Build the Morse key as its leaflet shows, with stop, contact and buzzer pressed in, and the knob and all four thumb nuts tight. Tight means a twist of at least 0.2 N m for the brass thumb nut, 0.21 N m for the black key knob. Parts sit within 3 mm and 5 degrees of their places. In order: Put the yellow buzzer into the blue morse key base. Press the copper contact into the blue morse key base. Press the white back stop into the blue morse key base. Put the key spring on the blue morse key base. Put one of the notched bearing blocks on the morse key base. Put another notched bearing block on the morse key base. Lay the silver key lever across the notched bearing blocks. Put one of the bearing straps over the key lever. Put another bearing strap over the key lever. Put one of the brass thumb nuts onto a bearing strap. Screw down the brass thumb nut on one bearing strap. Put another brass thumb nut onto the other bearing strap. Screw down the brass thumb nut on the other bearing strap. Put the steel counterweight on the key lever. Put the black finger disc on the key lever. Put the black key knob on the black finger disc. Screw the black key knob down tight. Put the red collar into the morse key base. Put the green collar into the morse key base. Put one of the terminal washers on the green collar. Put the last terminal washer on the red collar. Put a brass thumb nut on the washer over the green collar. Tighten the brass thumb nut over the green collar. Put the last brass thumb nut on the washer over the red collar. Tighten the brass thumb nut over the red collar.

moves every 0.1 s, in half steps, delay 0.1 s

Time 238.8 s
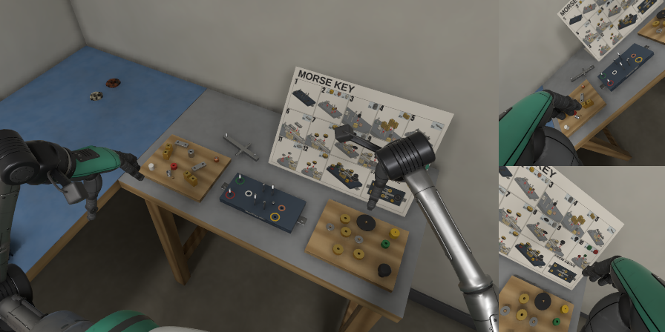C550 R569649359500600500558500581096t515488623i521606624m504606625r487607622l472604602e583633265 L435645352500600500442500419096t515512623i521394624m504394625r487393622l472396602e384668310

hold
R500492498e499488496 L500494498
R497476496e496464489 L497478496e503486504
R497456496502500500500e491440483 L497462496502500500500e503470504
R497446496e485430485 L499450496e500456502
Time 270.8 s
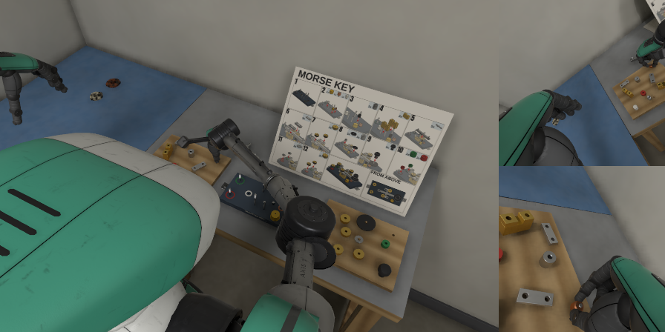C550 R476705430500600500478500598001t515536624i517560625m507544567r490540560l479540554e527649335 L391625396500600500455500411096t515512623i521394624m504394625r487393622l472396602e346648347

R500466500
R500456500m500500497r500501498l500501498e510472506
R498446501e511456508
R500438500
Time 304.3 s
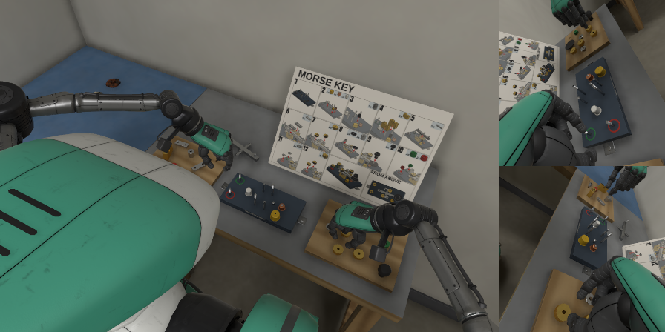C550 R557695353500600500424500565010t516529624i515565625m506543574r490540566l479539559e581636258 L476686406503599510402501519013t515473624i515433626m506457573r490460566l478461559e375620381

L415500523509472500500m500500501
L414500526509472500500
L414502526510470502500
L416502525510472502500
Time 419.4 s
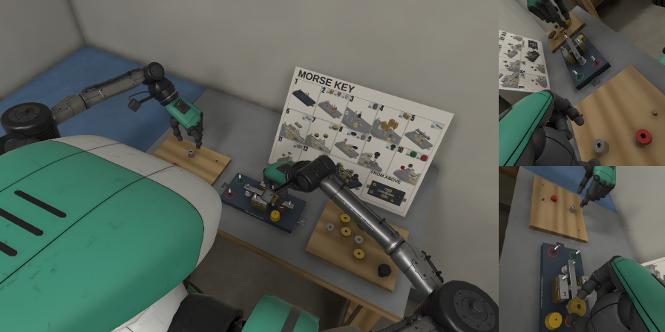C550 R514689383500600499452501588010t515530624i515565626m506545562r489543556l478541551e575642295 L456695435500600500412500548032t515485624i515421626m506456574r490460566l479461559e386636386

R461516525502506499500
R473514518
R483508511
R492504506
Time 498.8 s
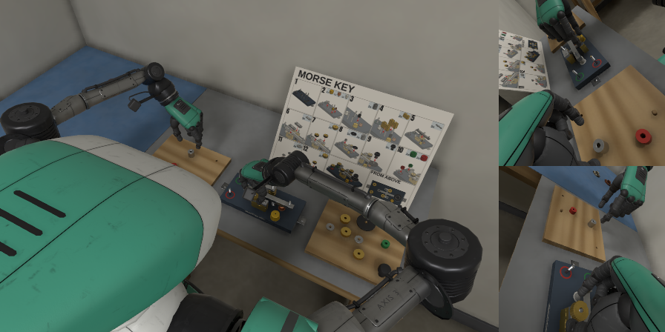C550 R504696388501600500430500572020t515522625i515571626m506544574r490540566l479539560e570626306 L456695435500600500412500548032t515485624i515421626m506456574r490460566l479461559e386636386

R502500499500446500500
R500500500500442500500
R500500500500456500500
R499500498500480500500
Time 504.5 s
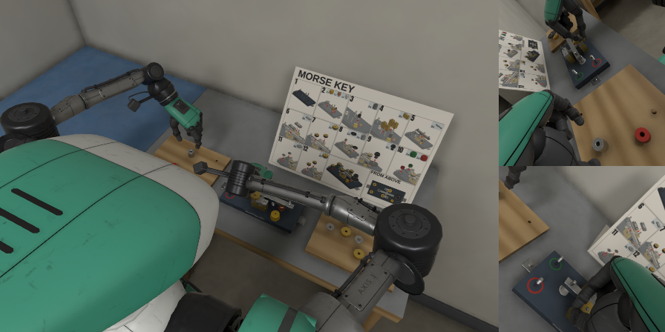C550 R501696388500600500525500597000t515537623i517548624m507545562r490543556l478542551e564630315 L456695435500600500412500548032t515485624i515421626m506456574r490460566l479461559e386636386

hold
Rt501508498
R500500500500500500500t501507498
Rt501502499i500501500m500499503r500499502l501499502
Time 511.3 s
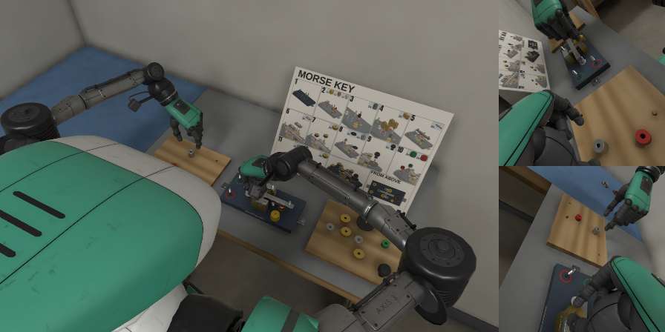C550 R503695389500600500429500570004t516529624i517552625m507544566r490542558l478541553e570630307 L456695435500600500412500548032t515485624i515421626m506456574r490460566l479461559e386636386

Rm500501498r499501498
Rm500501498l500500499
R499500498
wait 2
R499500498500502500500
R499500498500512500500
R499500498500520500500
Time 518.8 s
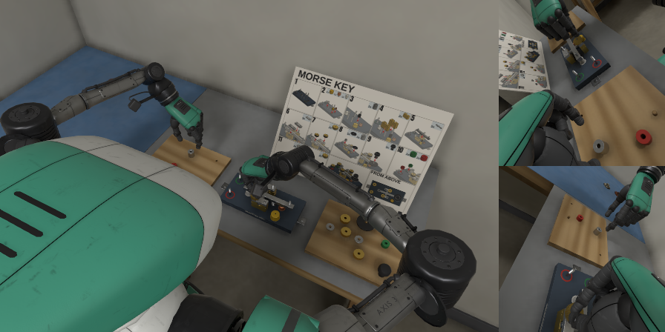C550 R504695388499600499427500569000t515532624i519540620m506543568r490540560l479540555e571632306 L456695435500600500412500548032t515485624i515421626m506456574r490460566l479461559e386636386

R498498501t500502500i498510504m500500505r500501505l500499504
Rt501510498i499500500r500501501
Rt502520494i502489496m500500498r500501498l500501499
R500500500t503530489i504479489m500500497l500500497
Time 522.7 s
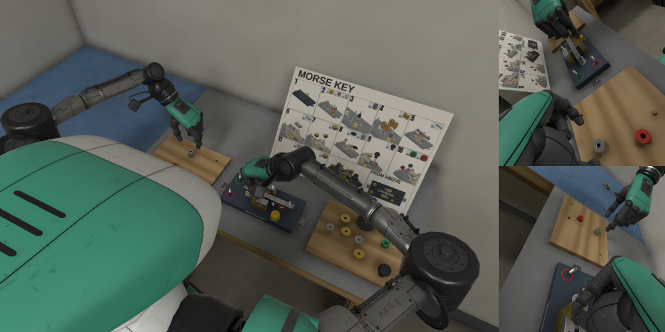C550 R504694388499600500427500569000t513536624i517546624m506543569r490541561l479540555e571632305 L456695435500600500412500548032t515485624i515421626m506456574r490460566l479461559e386636386

hold
hold
Rm500500499
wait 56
R500496500
R500494500t503504498i500502500m500500501r500500501l500500501
R500494500500504500500t502495500i498514502m500500504r500500502l500500502
R500496500500510500500t502487500i497525502m500500506r500501503
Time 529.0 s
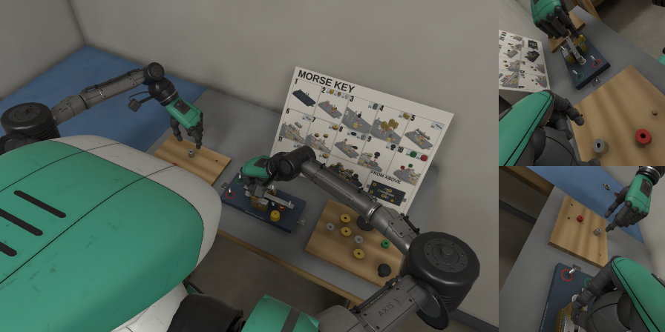C550 R504694388499600500427500569000t513536624i517548624m506543569r490541561l478540555e571631305 L456695435500600500412500548032t515485624i515421626m506456574r490460566l479461559e386636386

R501498502500518500500t501486501i498521501r500501503l500500502
R503498501500526500500r500500502
R502498499502532499500t500496500l500500502
R502498499502534499500r500499501
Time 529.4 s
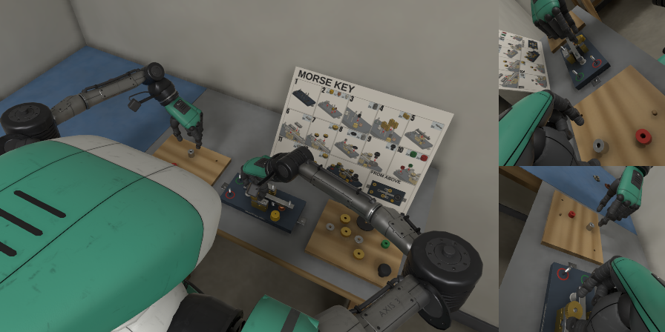C550 R505693388499600500439500579019t515523625i515571626m506543574r490542564l478540558e572629304 L456695435500600500412500548032t515485624i515421626m506456574r490460566l479461559e386636386

R503498501499534498500
R503498501499534498500r500499501l501500501e497488504
R503498501500532500500r500499501
R503498501500530500500
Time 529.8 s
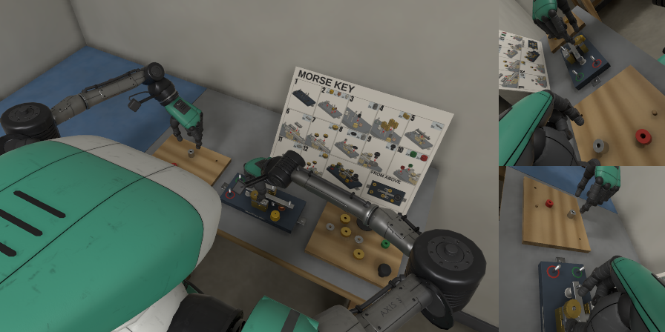C550 R505693388500600500461500592020t515522624i515571626m506543574r490540565l479539559e572627304 L456695435500600500412500548032t515485624i515420626m506456574r490460566l479461559e386636386

R500500500500522500500
R497500499500512500500
R499504498499506498500
R500506500
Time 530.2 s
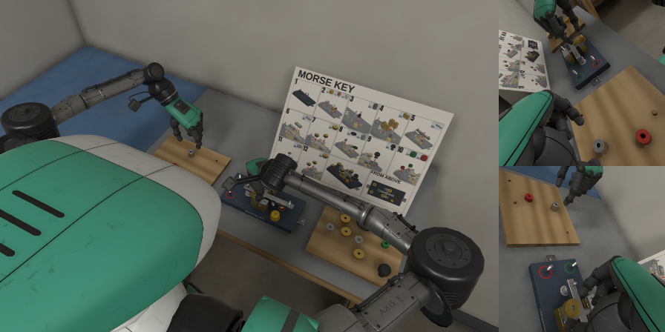C550 R505693388500600500475500597020t515522624i515571626m506543574r490540566l479539559e571628305 L456695435500600500412500548032t515485624i515421626m506456574r490460566l479461559e386636386

R500508500
R502510499
R502512499
R500512500
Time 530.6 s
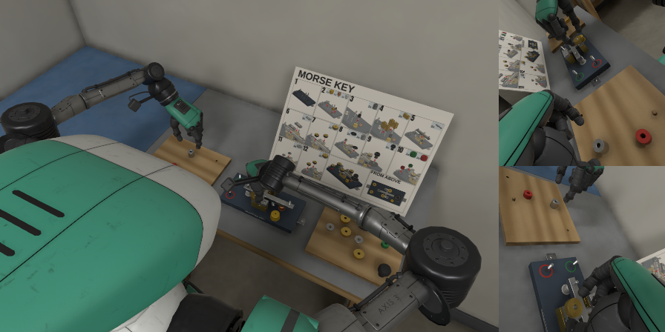C550 R506695388500600500475501597020t515522624i515571626m506543574r490540566l479539559e571629305 L456695435500600500412500548032t515485624i515421626m506456574r490460566l479461559e386636386

R498510501
hold
R500502500
hold
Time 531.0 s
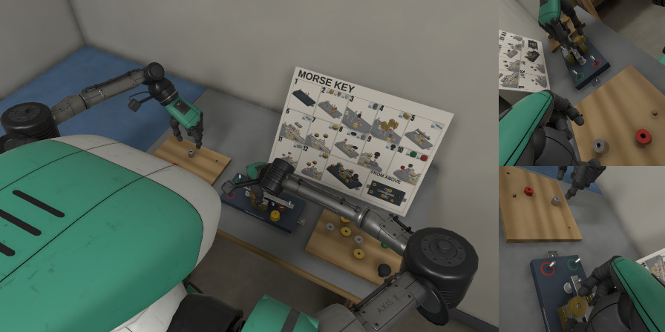C550 R505697388500600500475500597020t515522624i515571626m506543574r490540566l479539559e571630306 L456695435500600500412500548032t515485624i515421626m506456574r490460566l479461559e386636386

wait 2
R499500498
R498502496
hold
R500500500
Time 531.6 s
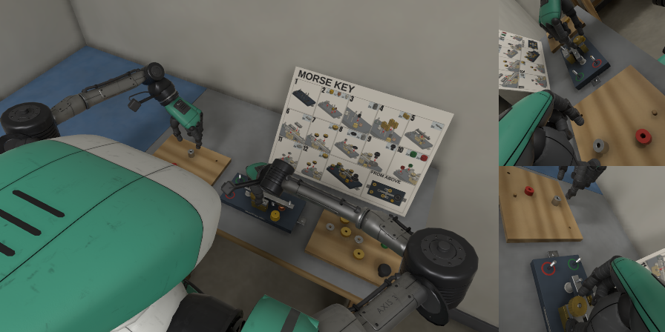C550 R505697388500600500475500597020t515522624i515571626m506543574r490540566l479539559e571630306 L456695435500600500412500548032t515485624i515420626m506456574r490460566l479461559e386636386

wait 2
Rt500503500i500496500
Rt500509500i500491500
Rt500504500i500495500
Rt501511498i502488497m500500499r500500499l500500499
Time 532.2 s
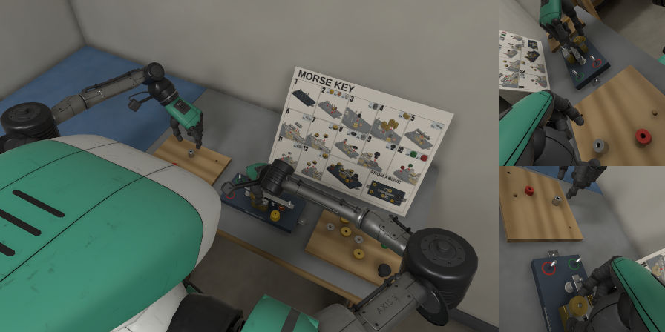C550 R505697388500600500475500597012t515528624i515567626m506543574r490540566l479539559e571630306 L456695435500600500412500548032t515485624i515421626m506456574r490460566l479461559e386636386

Rt502523491i504475490m500500497r500500497l500500497
Rt504536483i506464481
Rt504537482i507463480m500500497r500500497l500500497
Rt505537482i508462480m500500497r500500497
Ri507462480m500500497l501501498
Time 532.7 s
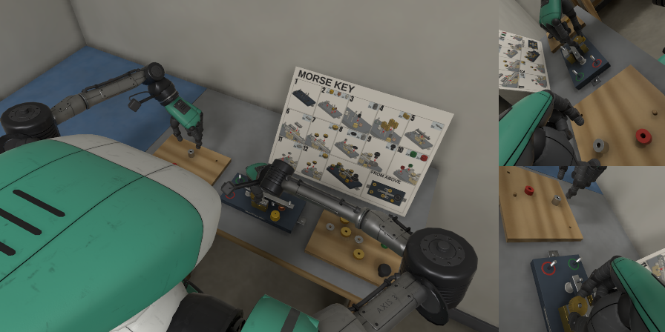C550 R505698388500600500475500597008t515531624i515564625m506544570r490540562l479540556e571630306 L456695435500600500412500548032t515485624i515421626m506456574r490460566l479461559e386636386

R499498498m500500497r500500497l501501498
Rm500500497l500501498
Rm500500497r500501497l500500498
R499498498500504500500
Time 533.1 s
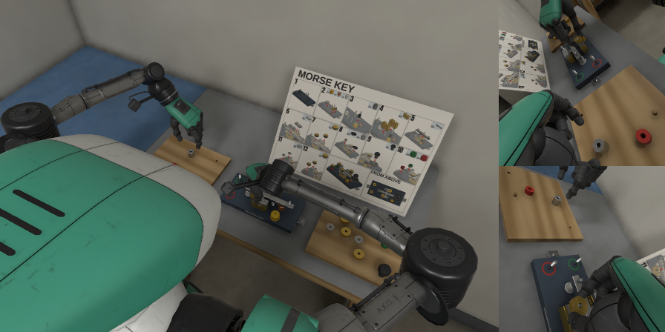C550 R505698388500600500475500597008t515531624i515564625m506544566r490540559l479541553e571630306 L456695435500600500412500548032t515485624i515421626m506456574r490460566l479461559e386636386

R499498498500508500500m500500497r500501498l500501498
R499498498500510500500
R499498498500510500500
R502498499500508500500m500501499r500501499
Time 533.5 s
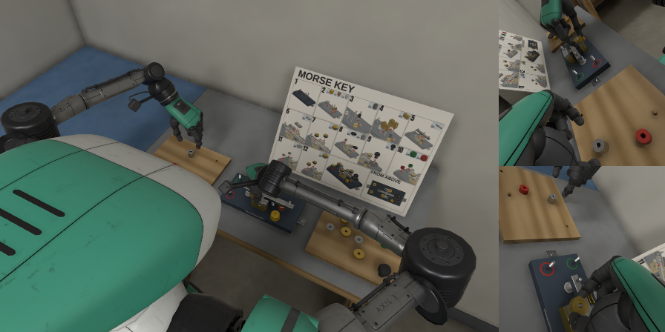C550 R505698388500600500481500598008t514531624i515564625m506544563r490541557l478542551e570631306 L456695435500600500412500548032t515485624i515420626m506456574r490460566l479461559e386636386

R502498499500508500500
R502498499500510500500e498494505
R502498499500510500500r499502499
R502498499500510500500
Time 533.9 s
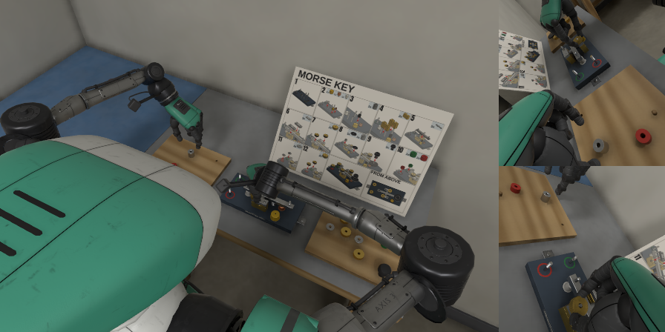C550 R505698388500600500488500599008t513531623i516564625m506545562r490542556l478542551e570630307 L456695435500600500412500548032t515485624i515421626m506456574r490460566l479461559e386636386

R502498499500510500500
hold
Rt509537482
hold
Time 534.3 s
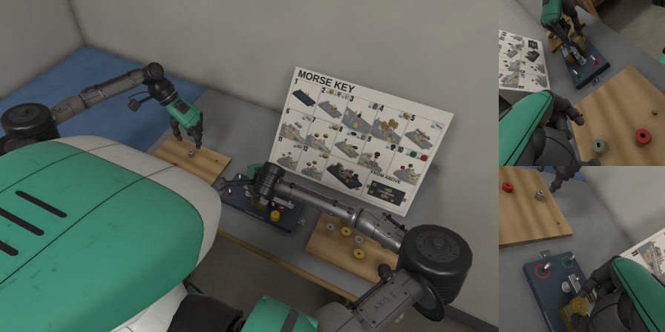C550 R505698388500600500492500600008t512531623i516564625m506545562r490543556l478542551e570631307 L456695435500600500412500548032t515485624i515421626m506456574r490460566l479461559e386636386

hold
R502500499499504498500
R502500499499508498500
R502498499500510500500
R502498499500510500500t510537481
R502500499500510500500
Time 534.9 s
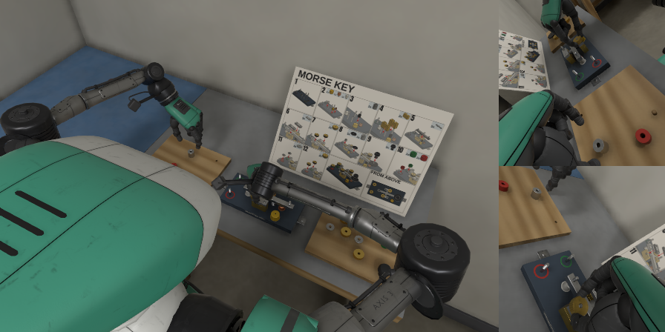C550 R505698388500600500497500600008t512531623i516564625m506545562r490543556l478542551e569631308 L456695435500600500412500548032t515485624i515421626m506456574r490460566l479461559e386636386

R502498499500510500500
R502498499500512500500
R502498499500512500500t512537481i507463480
R502498499500510500500
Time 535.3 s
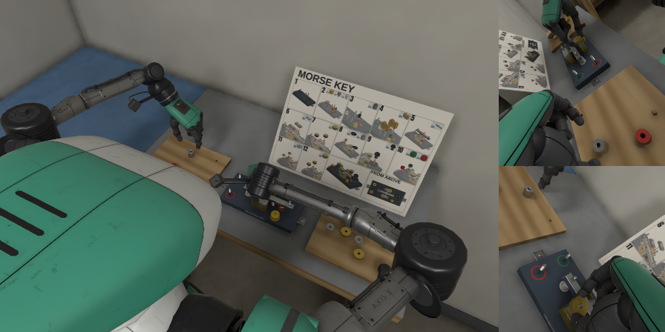C550 R505698388500600500504500600008t512531623i516564625m506545562r490543556l478542551e569631309 L456695435500600500412500548032t515485624i515420626m506456574r490460566l479461559e386636386

R502498499500510500500
R501498497500510500500
R501498497499510498500
R502498499499510498500
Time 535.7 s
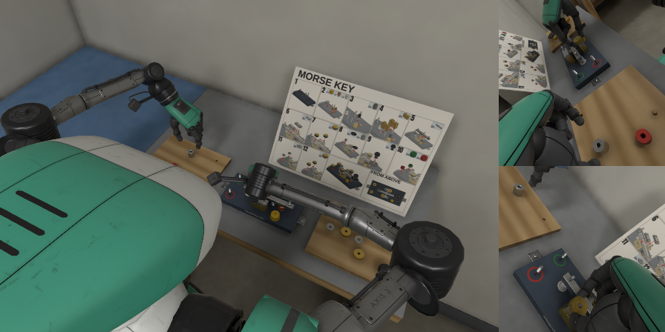C550 R505698388500600500511500599008t514531623i516564625m506545562r490543556l478542551e568632310 L456695435500600500412500548032t515485624i515421626m506456574r490460566l479461559e386636386

R502498499500510500500
R502498499500508500500
R501498497500506500500
hold
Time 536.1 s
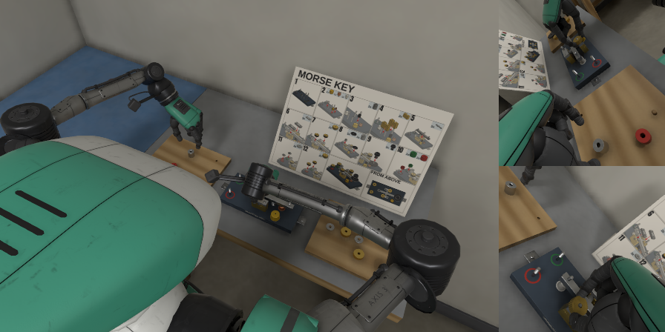C550 R505698388500600500516500599008t514531624i516564625m506545562r490543556l478542551e567632311 L456695435500600500412500548032t515485624i515421626m506456574r490460566l479461559e386636386

R502498499500504500500
R502498499500504500500
R501498497500504500500
hold
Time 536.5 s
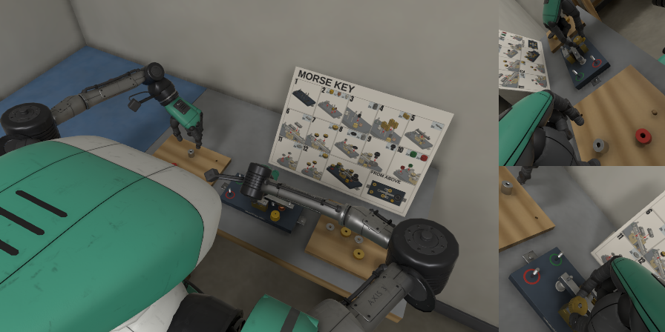C550 R505698388500600500518500598008t514531624i516564625m506545562r490543556l478542551e567632311 L456695435500600500412500548032t515485624i515421626m506456574r490460566l479461559e386636386

Rt511538481i507463481
hold
hold
R502498499500506500500
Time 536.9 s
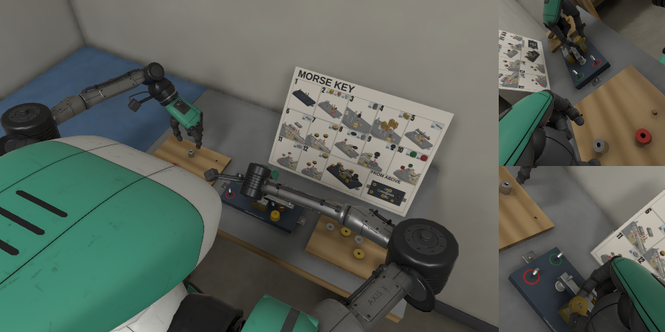C550 R505698388500600500519500598008t514531624i516564625m506545562r490543556l478542551e567632311 L456695435500600500412500548032t515485624i515421626m506456574r490460566l479461559e386636386

R502498499500510500500
R501498497500512500500
R501498497500510500500
R501498497499510498500
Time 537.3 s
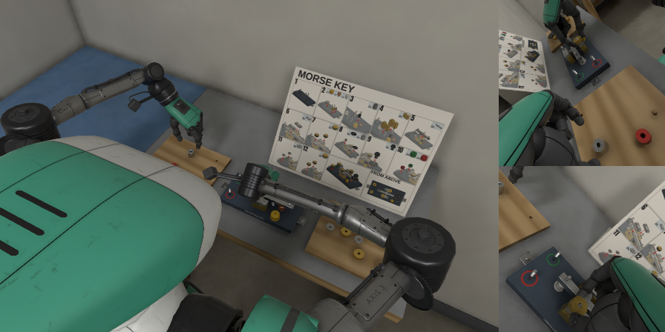C550 R505698388500600500525500597008t514531624i516564625m506545562r490543556l478542551e566633312 L456695435500600500412500548032t515485624i515421626m506456574r490460566l479461559e386636386

R499498498499512498500t512538480e491494509
R499498498500512500500
R501498497500510500500
R501498497500510500500
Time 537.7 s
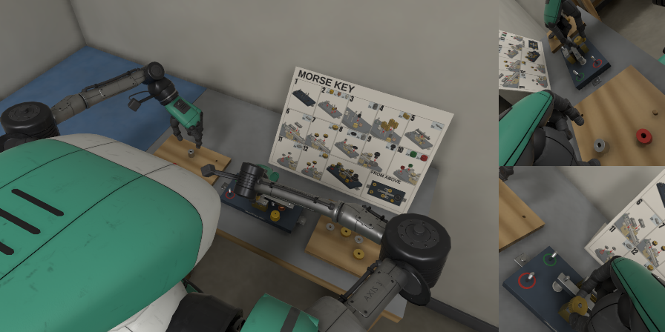C550 R505698388500600500532500595008t515531624i516564625m506545562r490543556l478542551e565632314 L456695435500600500412500548032t515485624i515421626m506456574r490460566l479461559e386636386

R501498497500510500500
R501498497500510500500
R501498497500510500500
R501498497500508500500
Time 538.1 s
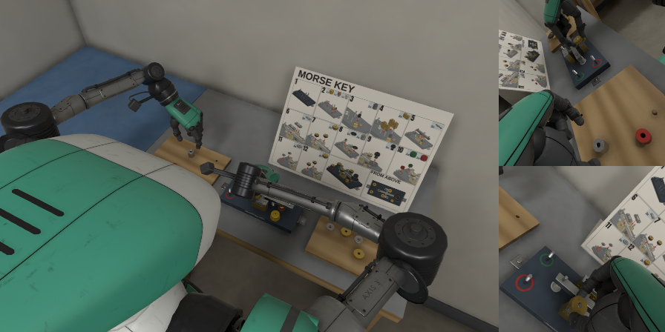C550 R505698388500600500538500592008t515531624i516564625m506545562r490543556l478542551e564633315 L456695435500600500412500548032t515485624i515421626m506456574r490460566l479461559e386636386

R501498497500506500500
R501498497499506498500
R501498497499506498500
R501498497500506500500
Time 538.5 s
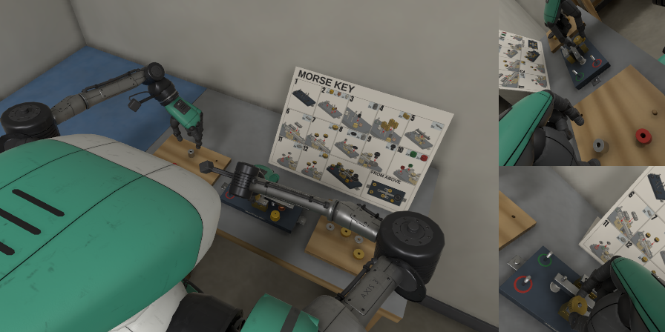C550 R505698388500600500541500591008t515531624i516564625m506545562r490543556l478542551e563633315 L456695435500600500412500548032t515485624i515421626m506456574r490460566l479461559e386636386

hold
hold
Rt510530488i505471488
Rt503511497i501490497
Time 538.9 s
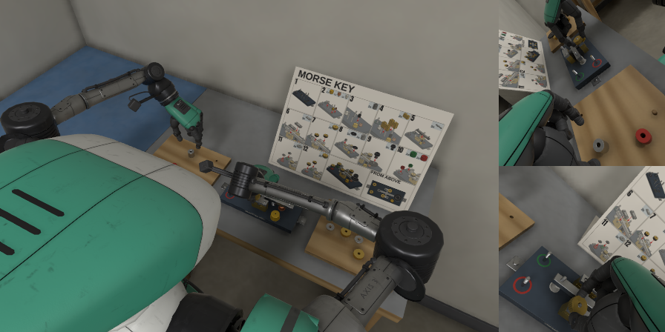C550 R505697388500600500542500591008t515531624i515564625m506545562r490543556l478542551e563633315 L456695435500600500412500548032t515485624i515420626m506456574r490460566l479461559e386636386

Rt500499500i501500500
R501500497t500499500i501501500
Rt500498500i500501500
Rt501498500i500501500
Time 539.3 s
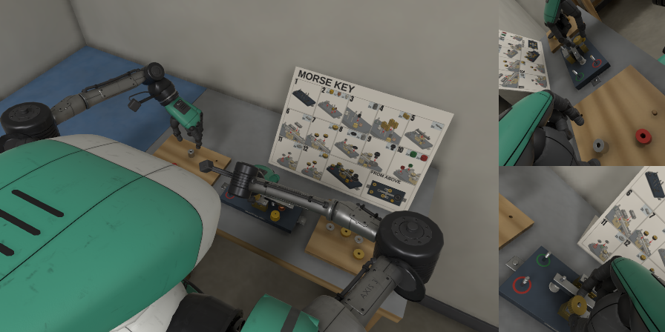C550 R505697388500600500543500591012t514529624i516567626m506545562r490543556l478542551e563633315 L456695435500600500412500548032t515485624i515421626m506456574r490460566l479461559e386636386

Rt501493500i500505500m500500502r500499501l500499501
Ri500506499m500499506
Rt500496500m500498507r500498506l501498505
Ri499500500m500499507r500499504l501499504
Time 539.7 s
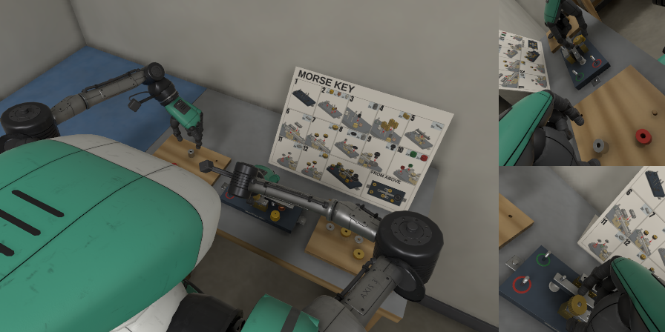C550 R505698388500600500543500590021t515522624i516573625m506543568r490542558l478540553e563633316 L456695435500600500412500548032t515485624i515421626m506456574r490460566l479461559e386636386

Rm500500506r500499503l501498504
Rr500499505l500499504
hold
R500494500r500500504
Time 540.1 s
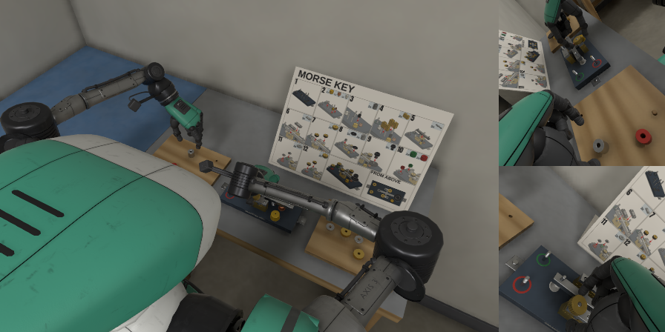C550 R505698388500600500543500590020t515522624i515572625m506543574r490540564l479539558e563633316 L456695435500600500412500548032t515485624i515420626m506456574r490460566l479461559e386636386

R500490500
R500482500
R500472500
R502462499500498500500l500500501e505476497
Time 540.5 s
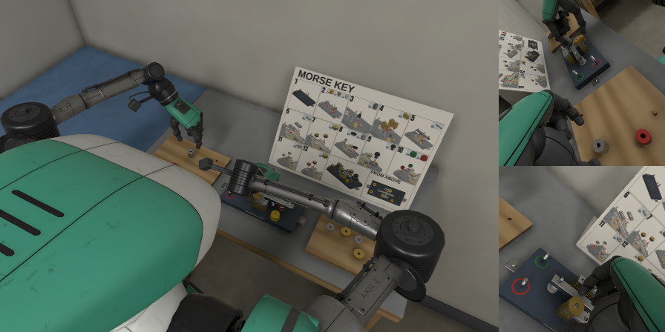C550 R505694388500600500543500590020t515522624i515572625m506543574r490540566l478539559e564632315 L456695435500600500412500548032t515485624i515421626m506456574r490460566l479461559e386636386

R508458494500496500500
R526464484498486501500
R545470474500478500500
R559484463500472500500
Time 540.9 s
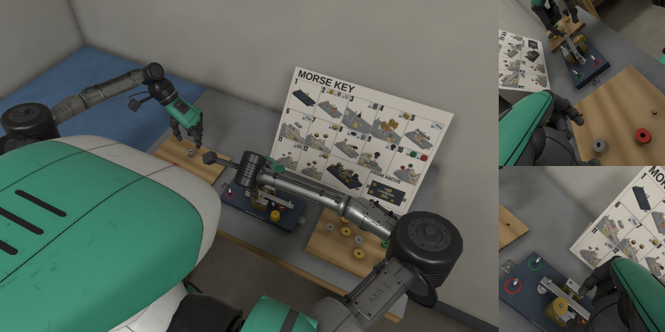C550 R511686385500600500534500594020t515522624i515572625m506543574r490540566l478539560e569627308 L456695435500600500412500548032t515485624i515421626m506456574r490460566l479461559e386636386

R569494455500470500500
R575498454498468501500e545496396
R575500454498468501500
R574500455500468500500
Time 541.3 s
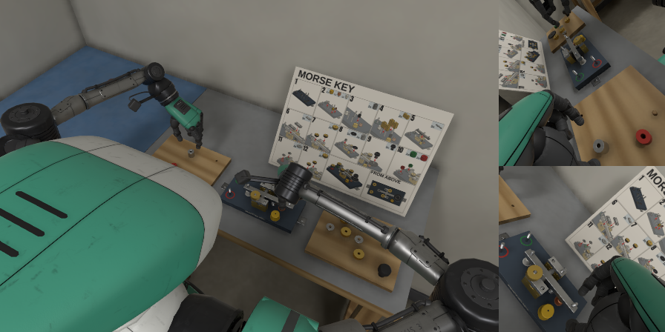C550 R526685375500600500511500599020t515522624i515572625m506543574r490540566l478539560e579627286 L456695435500600500412500548032t515485624i515421626m506456574r490460566l479461559e386636386

R573502453500466500500
R575500453500466500500
R575498454500468500500
R575498457498468501500
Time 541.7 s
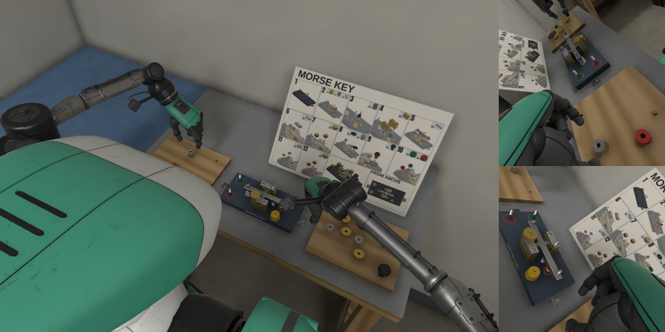C550 R543685366500600500486500599020t515522624i515572625m506543574r490540566l478539560e582629265 L456695435500600500412500548032t515485624i515421626m506456574r490460566l479461559e386636386

R575500457498466501500
R574502455500466500500
R571502454500468500500
R572506456500478500500
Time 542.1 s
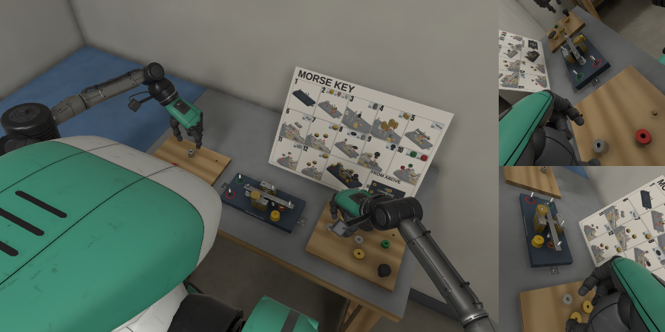C550 R559686356500600500463500593020t515522624i515572625m506543574r490540566l478539560e580630251 L456695435500600500412500548032t515485624i515421626m506456574r490460566l479461559e386636386

R568514462500490500500
R547532473
R524550485
R509554495
